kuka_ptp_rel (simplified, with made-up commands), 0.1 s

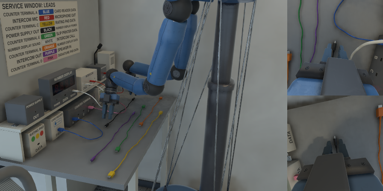R joints 10 -1 98 -25 -93 79, 422 -372 54, -1 -42 -91, -100 3 0, 25. L joints -35 14 80 -22 -106 119, 444 59 54, 1 42 -91, 100 -4 0, 25. Torso joints 753. Base. Camera -77 1392 655, 22 -92 -32, -97 -24 1

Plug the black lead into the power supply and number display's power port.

R: PTP_REL {A1 0.00, A2 -0.18, A3 0.31, A4 0.00, A5 -0.05, A6 -0.02}
L: PTP_REL {A1 -0.06, A2 -0.19, A3 0.36, A4 -0.03, A5 -0.12, A6 0.01}
